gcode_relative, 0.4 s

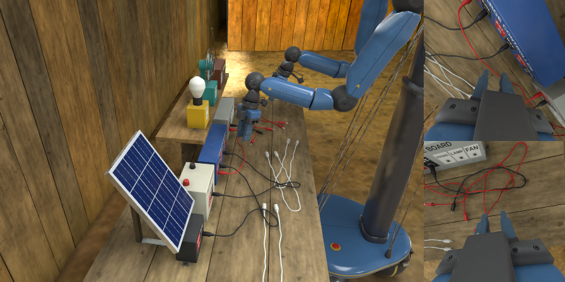R 452 -178 124, 34 1 -94, 0 -100 -1, 28. L 557 202 108, 14 13 -98, 67 -74 0, 28. Base. Camera 480 1348 769, 15 -84 -51, -99 -17 -1

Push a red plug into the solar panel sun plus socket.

T2 G91 G1 X-22.3 Y-83.6 Z-5.7 A1.6 B-1.4 C22.6 S28.2
